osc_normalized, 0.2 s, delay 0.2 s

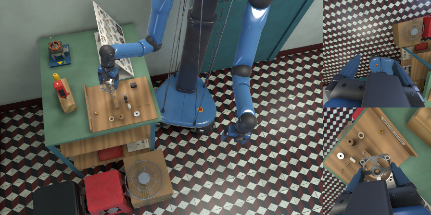R 388 -458 155, 19 -5 -98, -18 -98 2, 77. L 595 231 141, 0 0 -100, 0 -100 0, 94. Base. Camera 1103 -108 1356, -46 -3 -89, -15 99 4

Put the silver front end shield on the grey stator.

[-0.112, -0.242, 0.124, -0.030, -0.072, -0.417, -0.43, 0.000, 0.000, 0.000, 0.000, 0.000, 0.000, -1.00, 0.000, 0.000, 0.000]
